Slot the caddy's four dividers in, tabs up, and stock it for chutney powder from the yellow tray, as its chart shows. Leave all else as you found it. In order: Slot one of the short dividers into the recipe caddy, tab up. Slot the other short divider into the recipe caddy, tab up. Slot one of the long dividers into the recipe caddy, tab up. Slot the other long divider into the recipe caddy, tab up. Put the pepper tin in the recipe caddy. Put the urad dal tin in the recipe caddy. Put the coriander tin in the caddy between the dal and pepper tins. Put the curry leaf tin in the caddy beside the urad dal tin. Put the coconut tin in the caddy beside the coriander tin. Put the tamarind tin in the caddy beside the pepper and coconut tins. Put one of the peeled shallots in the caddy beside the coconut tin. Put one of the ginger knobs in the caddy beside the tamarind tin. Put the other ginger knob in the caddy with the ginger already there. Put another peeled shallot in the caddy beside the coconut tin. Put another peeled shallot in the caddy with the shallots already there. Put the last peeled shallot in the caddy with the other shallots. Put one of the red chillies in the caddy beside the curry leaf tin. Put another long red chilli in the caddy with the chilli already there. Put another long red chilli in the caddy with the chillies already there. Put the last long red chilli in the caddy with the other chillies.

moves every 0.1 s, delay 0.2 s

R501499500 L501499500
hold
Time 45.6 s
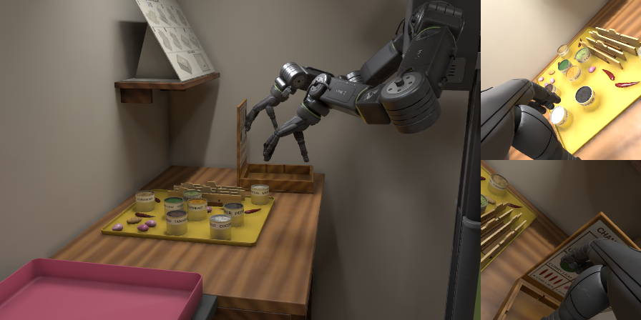C514 R524578665500600500403500526081t513490603i518589604m503590605r489590602l476588586e610547700 L536579571500600500596500474080t513510603i518411604m503411605r489410602l476412586e587533494

Ri501500500r500491501l500498501
Rm501500500r500464495l502480506
Ri502500500m502500500r502446473l505455497
Rr502456456l506448473
Rl504466460
hold
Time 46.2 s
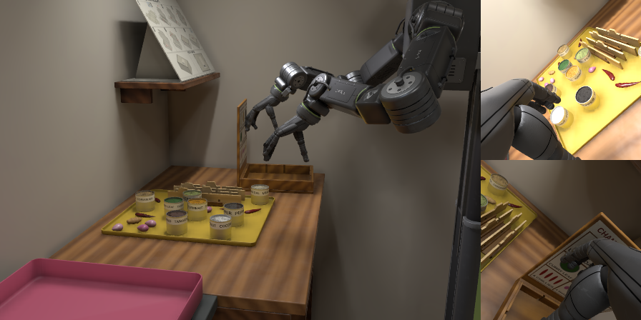C514 R524578665500600500403500526081t513490603i519589604m504590605r489554597l478566591e610547700 L535579571500600500596500474080t513510603i518411604m503411605r489410602l476412586e587533494

Rl500500488
Ri500499500r500501495l500501495
R499505492500497500500t500506501i500491501m500494500e496497499 L500506500500503500500
R495513479500493500500t500511501i500486501m500488500e490496495 L499515499500507500500
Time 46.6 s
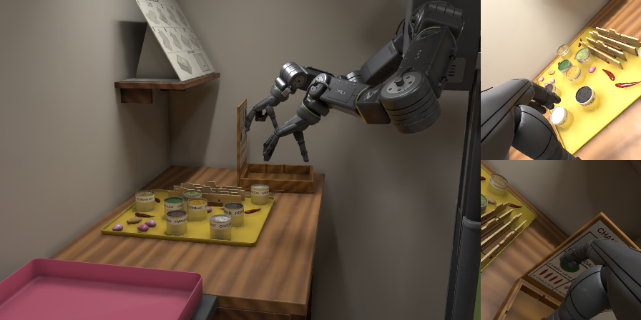C514 R524578665500600500403500526081t513489603i520589604m505590605r491533559l482532553e610547700 L535579571500600500596500474080t513510603i518411604m503411605r489410602l476412586e587533494

R491522463500488500500t500512501i500486501m500488500e484499486 L510523502500509500500
R487529449500483501500t500512500i500488500m500488500e481504476 L529526507500509500500
R486536447500483501500t500512500i500489500m500488500 L548525512500508500500
R489540455499485501500t500513500i500490500m500488500 L561522515500506501500
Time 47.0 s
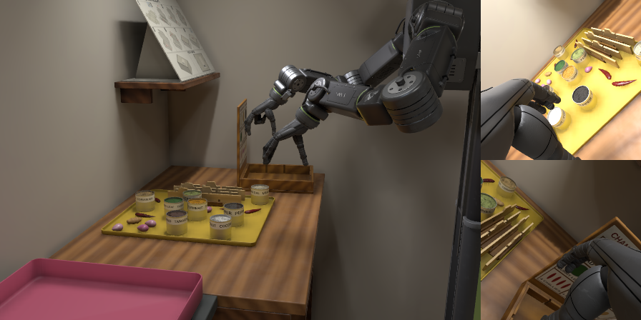C514 R523581660500600500402500521066t513499605i520576606m505579605r491534555l482533550e607546698 L535583571500600500595500469080t513510603i518411604m503411605r489410602l476412586e588533494

R493535469499490501500t500513500i500488500m500488500 L567519516500505500500
R497523483t500511500i500492500m500488500 L568517517500504500500
Rt500509500i500494500m500495500 L567518518500504500500
R501504498500499500500t500503500i500496500m500495500 L565522518
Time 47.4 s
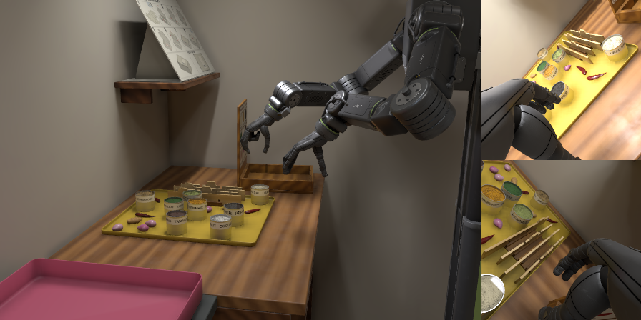C514 R518593645500600500400500504038t513514605i520563606m505565605r491534555l482533550e603549690 L551590575500600500592500462080t513510603i518411604m503411605r489410602l476412586e594537493

Rt500503500i500498500m500497500 L554529514500503500500
Rt500504499i500496499m500496499 L537538510
Rt501513497i499493498m500493498r500500498l501500498 L521536505
Rt500501500i500501500m500499500r500499500l501500500 Le505507505
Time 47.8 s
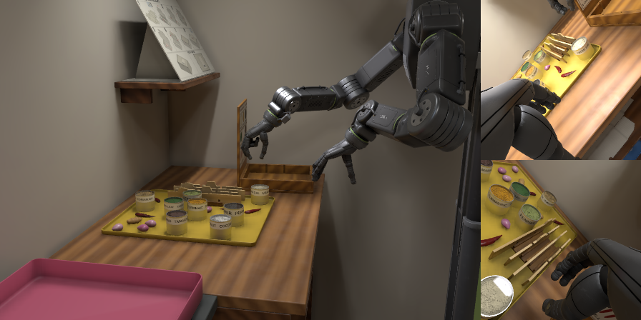C514 R518596643500600500400500502023t513521605i520556606m505557605r491534555l482533550e603550688 L571597580499600500591501459080t513510603i518411604m503410605r489410602l476412586e604544495

Ri500503501r500500501l500500501
Rm500503501
L501501500
hold
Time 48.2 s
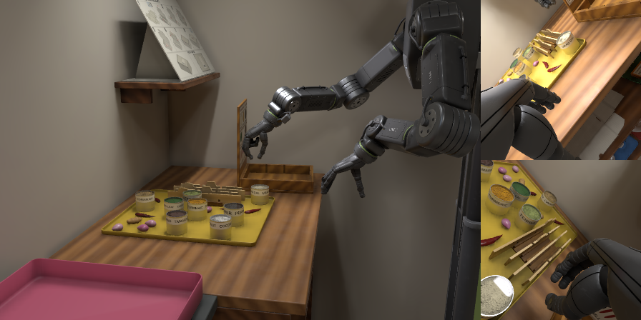C514 R518596643500600500400500502016t513526604i520554605m505554605r491533555l482533549e602550688 L576606581499600500590501457080t513510603i518411604m503410605r489410602l476412586e607547497

hold
hold
R501499501
R502499501
L502499501
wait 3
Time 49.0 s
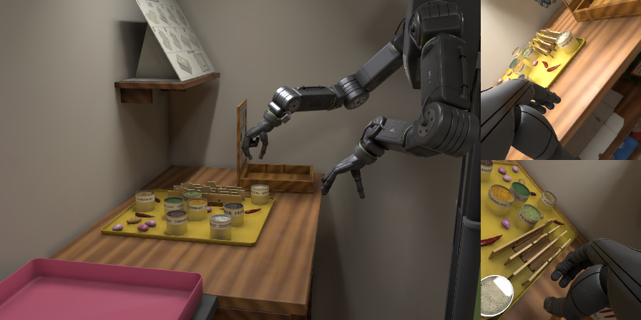C514 R518595643500600500400500502020t513523604i520556606m505556605r491534556l482533550e603550688 L576606581500600500590500457080t513510603i518411604m503410605r489410602l476412586e607547497

hold
B501503504
B505510515
L500500499 B509521530
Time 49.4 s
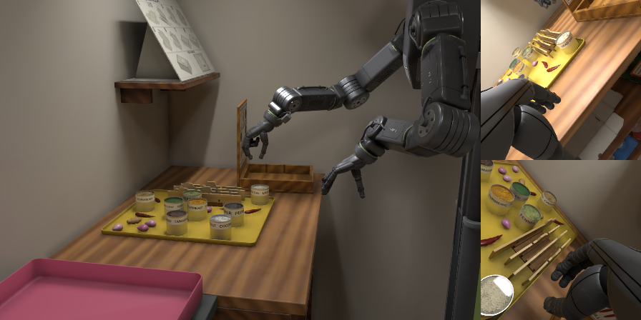C514 R518595643500600500400500502020t513523604i520556606m505556605r491534556l482533550e603550688 L576606581500600500590500457080t513510603i518411604m503410605r489410602l476412586e607547497

B513531545
B516539557
B519546566
B520550572
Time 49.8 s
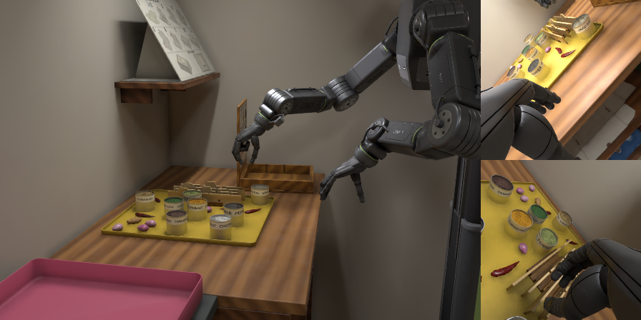C514 R508595622500600500400500492020t513523604i520556606m505556605r491534556l482533550e591550677 L572606566499600499594500467080t513510603i518411604m503410605r489410602l476412586e610547487

B520551574
R503498501 B519550573
B518547568
B516541559
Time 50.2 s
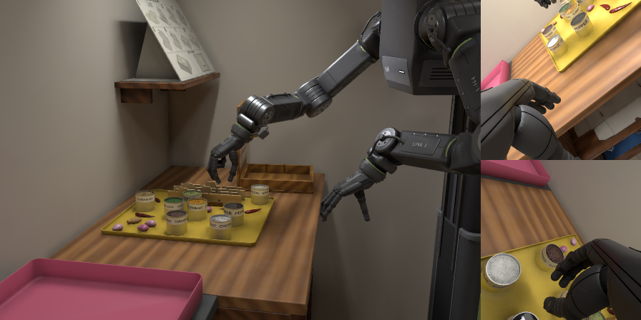C514 R493596572500600500404500471020t513523604i520556606m505556605r491534556l482533550e563550646 L568606530500600500599500487080t513510603i518411604m503410605r489410602l476412586e622547463

B513533548
B510524535
B506514520
hold
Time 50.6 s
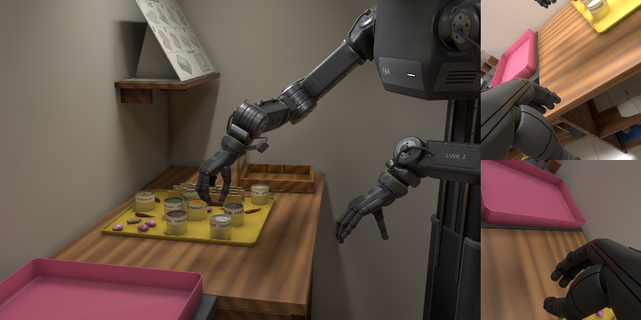C514 R490595532500600501410500456020t513523604i520556606m505556605r491534556l482533550e546550614 L570606503500600500600500504080t513510603i518411604m503410605r489410602l476412586e636547444

hold
hold
hold
hold
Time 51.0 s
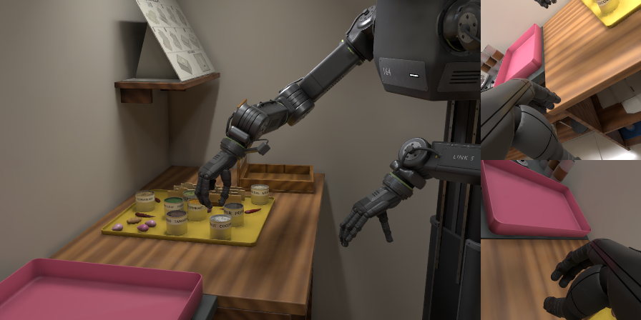C514 R491595528500600500411500454020t513523604i520556606m505556605r491534556l482533550e543550608 L571606501500600500600500506080t513510603i518411604m503410605r489410602l476412586e639548441

hold
Re508509496
Re518518490 L501499502
Re527526484
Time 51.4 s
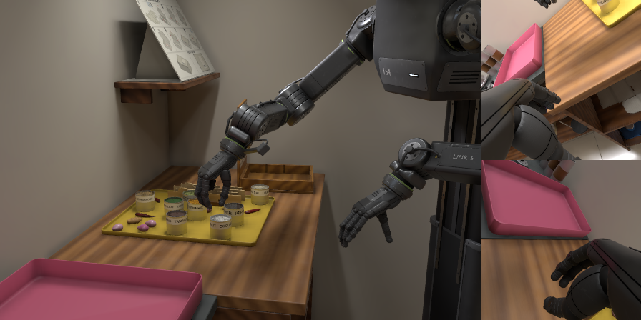C514 R490595527500600500411500454020t513523604i520556606m505556605r491534556l482533550e543550607 L571606500500600500600500506080t513510603i518411604m503410605r489410602l476412586e639547441

Re531527479
Re533527475
Re528521478
hold
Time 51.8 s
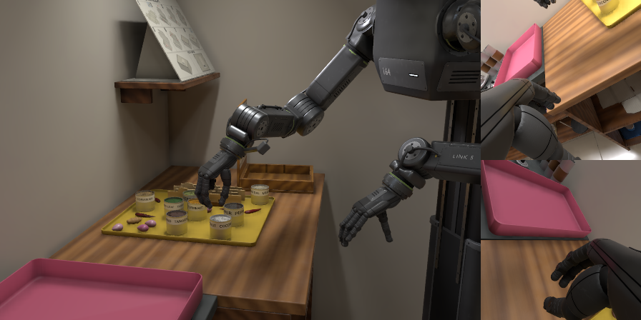C514 R490595527500600500411500454020t513523604i520556606m505556605r491534556l482533550e550556603 L571606500500600500600500506080t513510603i518411604m503410605r489410602l476412586e639547441

hold
hold
hold
hold
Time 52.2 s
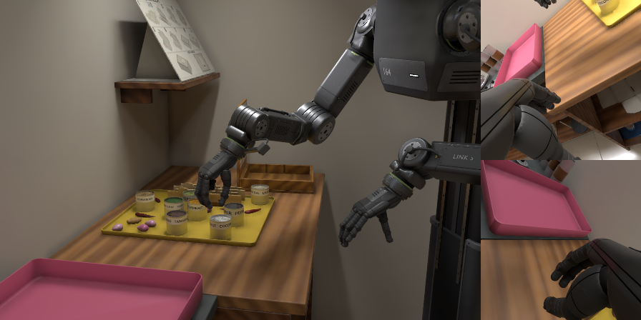C514 R490595527500600500411500454020t513523604i520556606m505556605r491534556l482533550e556561598 L571606500500600500600500506080t513510603i518411604m503410605r489410602l476412586e639547441

hold
R498496510499505500500e498498507
R495493520499510500500e495497514
R492489531498516499500e497497519
R490487538498520499500
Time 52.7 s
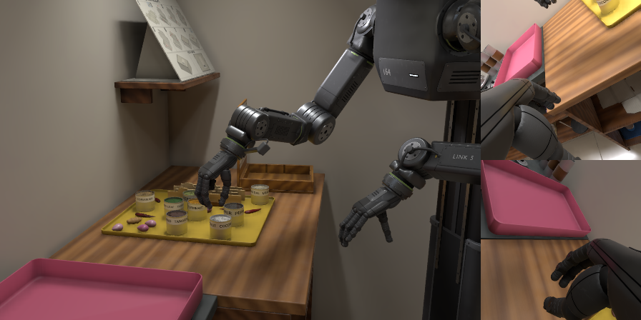C514 R490595528500600500411500455020t513523604i520556606m505556605r491534556l482533550e556561598 L571606500500600500600500506080t513510603i518411604m503410605r489410602l476412586e639547441

R488486543497523499500
R488485545498524500500
R488485545497524500500
R488485543497524500500e482482536
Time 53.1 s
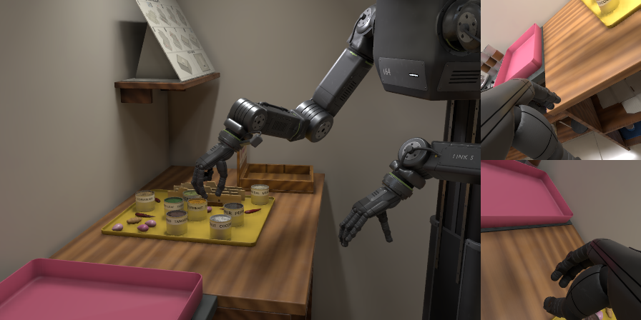C514 R487592538501600498404500473020t513523604i520556606m505556605r491534556l482533550e556561604 L571606500500600500600500506080t513510603i518411604m503410605r489410602l476412586e639547441

R488487543497524500500e463460554
R488489545498525500500e453443562
R487492549498525499500e458439556
R488493550498525499500e467442545
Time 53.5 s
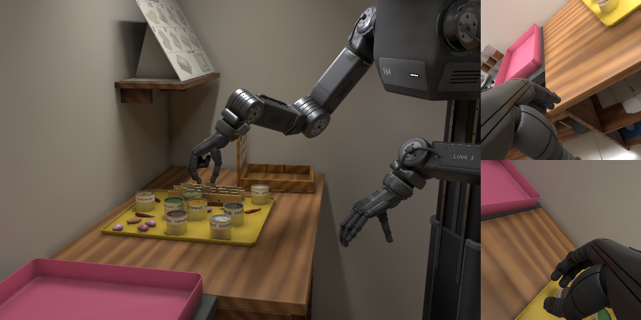C514 R483587550499600494400499498020t513523604i520556606m505556605r491534556l482533550e553557613 L571606500500600500600500506080t513510603i518411604m503410605r489410602l476412586e639547441

R488494549497525500500e476448536
R489494548497525500500e483454529
R489496547497525500500e487460523
R488497546497525500500e490465519
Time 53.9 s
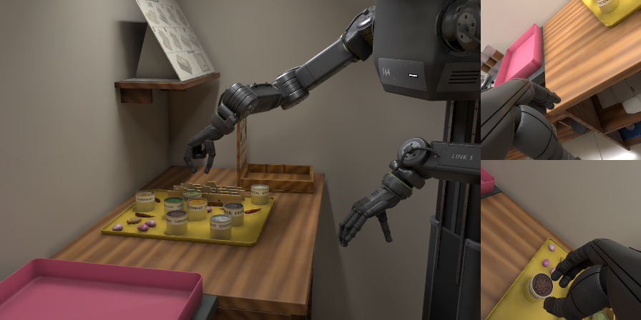C514 R479585565497600492403499524020t513523604i520556606m505556605r491534556l482533550e542540629 L571606500500600500600500506080t513510603i518411604m503410605r489410602l476412586e639547441

R488498546498525501500e492469515
R488498545498525501500e494472513
R489497541498523502500e495476510
R491497536499520501500e496480508
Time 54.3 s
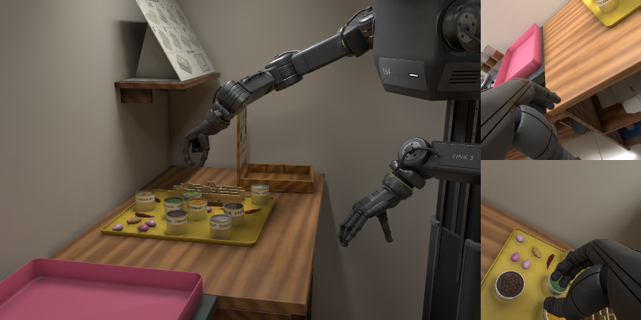C514 R475584579494599490413500549020t513523604i520556606m505556605r491534556l482533550e538528636 L571606500500600500600500506080t513510603i518411604m503410605r489410602l476412586e639547441

R494498525499514501500e497487504
hold
R500499506
hold
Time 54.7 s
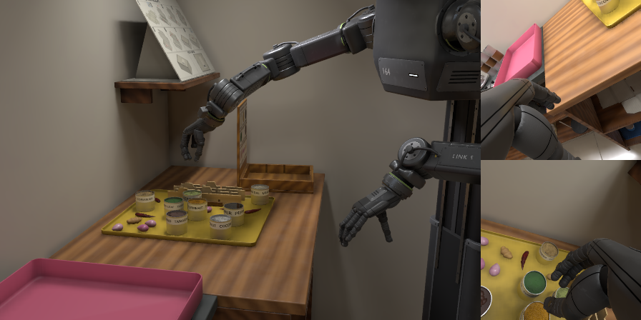C514 R472584591491599489426500567020t513523604i520556606m505556605r491534556l482533550e537521639 L571606500500600500600500506080t513510603i518411604m503410605r489410602l476412586e639547441

R501499501
hold
R501500501500501500500
R503502508500505501500e500496502
R505505518500510501500e501494505
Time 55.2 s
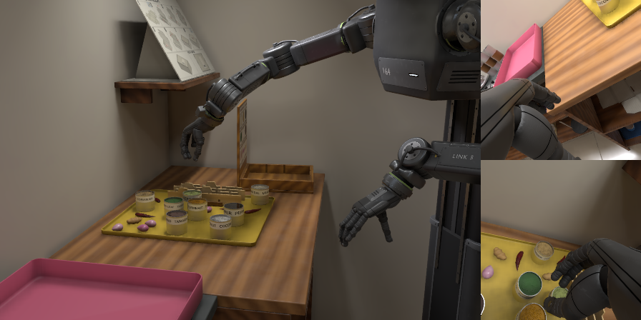C514 R472584592490599489428500569020t513523604i520556606m505556605r491534556l482533550e537521640 L571606500500600500600500506080t513510603i518411604m503410605r489410602l476412586e639547441

R507508528499515502500e501489508
R509511536499519502500e502487510
R511512540498522502500e503486511
R511513543499524502500e503489509
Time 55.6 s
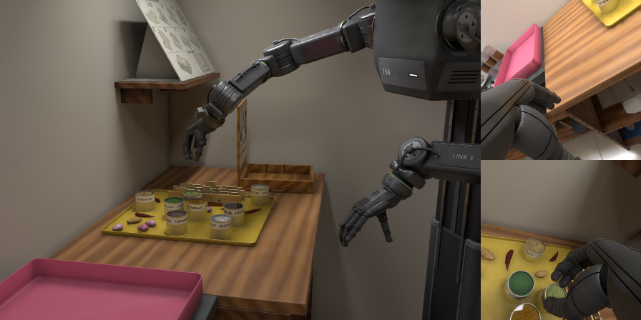C514 R473585598488599490436500577020t513523604i520556606m505556605r491534556l482533550e538519641 L571606500500600500600500506080t513510603i518411604m503410605r489410602l476412586e639547441

R511513543499524502500e504491509
R511513544499524502500e504494508
R511513543499524502500e505496508
R511513543499524503500e504496507
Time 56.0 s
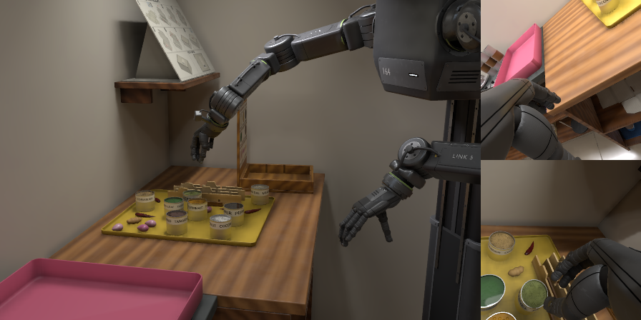C514 R476590611483598492457500590020t513523604i520556606m505556605r491534556l482533550e539515644 L571606500500600500600500506080t513510603i518411604m503410605r489410602l476412586e639547441

R511513543500524503500
R510513543500524503500
R510513543500525503500
R511513543500525502500
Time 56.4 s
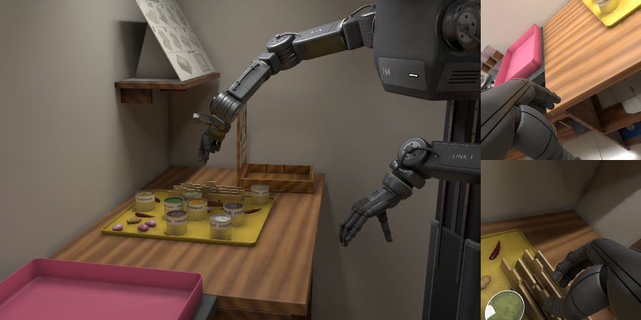C514 R479594624479598496481500598020t513523604i520556606m505556605r491534556l482533550e540514647 L571606500500600500600500506080t513510603i518411604m503410605r489410602l476412586e639547441

R511513542500524502500
R510514539500522502500e502505501
R508519531501517502500
R506523521501512502500
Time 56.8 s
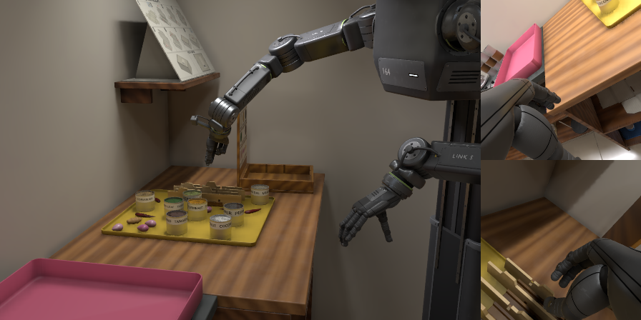C514 R482598638476597501507500600020t513523604i520556606m505556605r491534556l482533550e543516649 L571606500500600500600500506080t513510603i518411604m503410605r489410602l476412586e639547441

R504519511
R503512504
hold
hold
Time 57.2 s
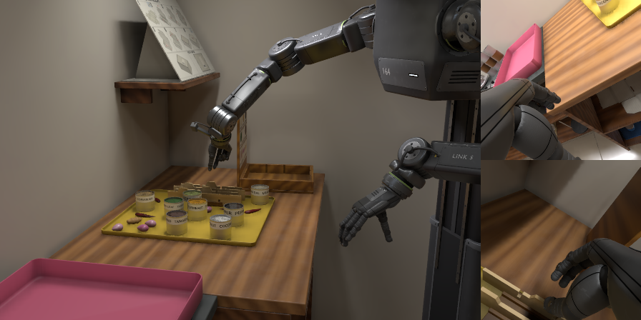C514 R483605645475597505520500598020t513523604i520556606m505556605r491534556l482533550e543518648 L571606500500600500600500506080t513510603i518411604m503410605r489410602l476412586e639547441

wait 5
R501499499
hold
hold
R500513502
R498526504500501500500
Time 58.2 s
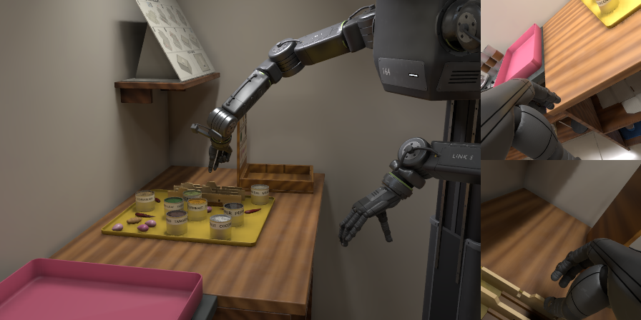C514 R483606645475597506521500598020t513523604i520556606m505556605r491534556l482533550e543519647 L571606500500600500600500506080t513510603i518411604m503410605r489410602l476412586e639547441

R498533503
R499531502
R501525500
R502519500
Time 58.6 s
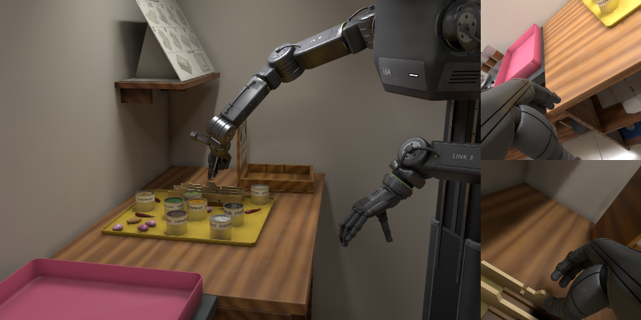C514 R482613646475597506521500598020t513523604i520556606m505556605r491534556l482533550e542523644 L571606500500600500600500506080t513510603i518411604m503410605r489410602l476412586e639547441

R502512500
hold
hold
hold
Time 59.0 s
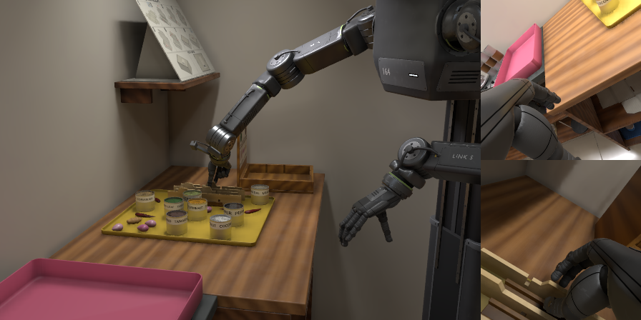C514 R482619646475597506522500598020t513523604i520556606m505556605r491534556l482533550e541527641 L571606500500600500600500506080t513510603i518411604m503410605r489410602l476412586e639547441

hold
Rt500503500i500496500m500497500
Rt500505500i500494500m500495500
Rt500505500i500493500m500495500
Rt500505500i500493500m500495500
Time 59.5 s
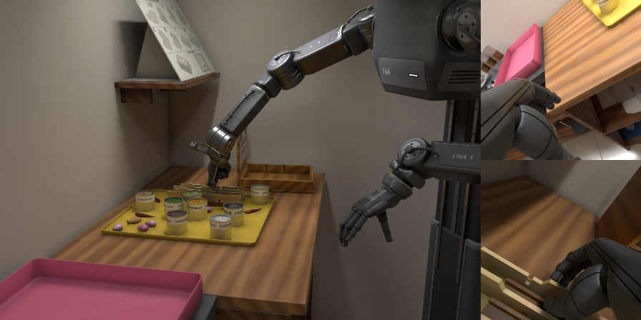C514 R482619646475597506522500598017t513524604i520554606m505554605r491534556l482533550e541528640 L571606500500600500600500506080t513510603i518411604m503410605r489410602l476412586e639547441

Rt500504500i500493499m500495500
Rt500504500i500493499m500495500
Rt500505500m500495500
Rt500500499i500499500m500495500
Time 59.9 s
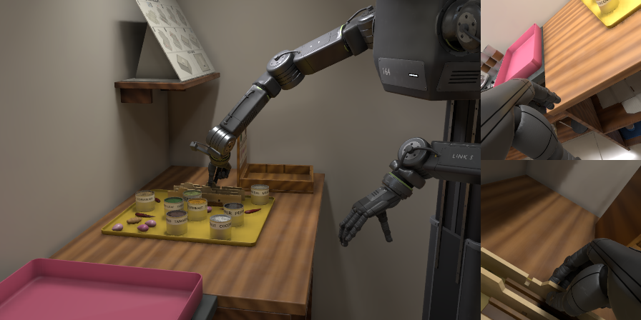C514 R482619646475597506522500598005t513530605i520546606m505548605r491534556l482533550e541528640 L571606500500600500600500506080t513510603i518411604m503410605r489410602l476412586e639547441

Rt500505498i499497499m500498499r500500499
Rt501513495i498494497m500496497r500500498l501500498
Rt502520492i498491496m499494495
Rr500500497
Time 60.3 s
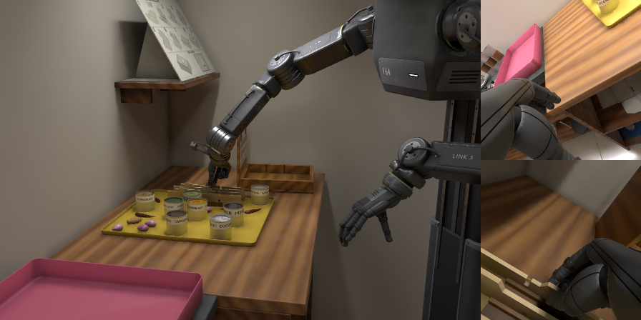C514 R482619646475597506522500598002t513530604i520544606m505545606r491534555l482533550e541528640 L571606500500600500600500506080t513510603i518411604m503410605r489410602l476412586e639547441

Rt502517493i498491496l501500498
Rr500500498
Rr500500498l500500498
Rr500500498l500500498
hold
Rr500500498l500501498
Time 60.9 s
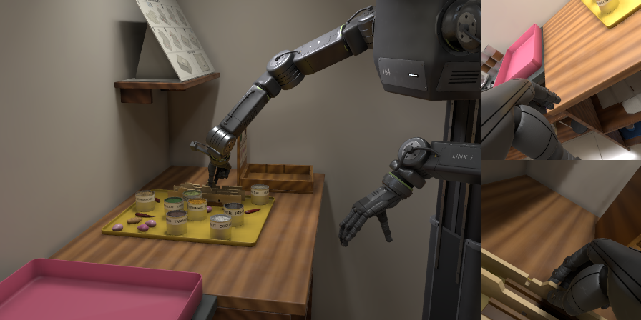C514 R482619646475597506522500598000t513532604i520544605m504545604r492534552l482533547e541528640 L571606500500600500600500506080t513510603i518411604m503410605r489410602l476412586e639547441

hold
Ri497490496r500501498l501499502
Rl501499502
hold
Rl501499502
hold
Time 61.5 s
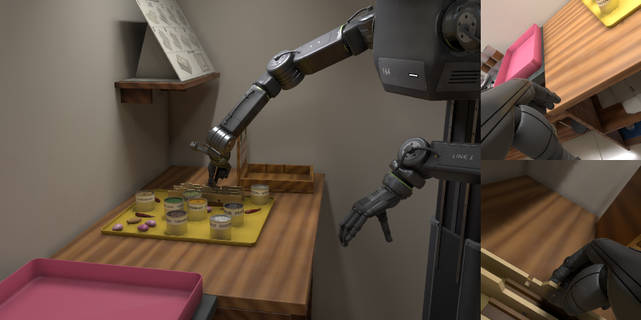C514 R482619646475597506522500598000t513532604i520544605m504545604r492535549l483532547e541528640 L571606500500600500600500506080t513510603i518411604m503410605r489410602l476412586e639547441

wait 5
Re497497498
Re494494496
hold
R501494500e493489498
R501486500
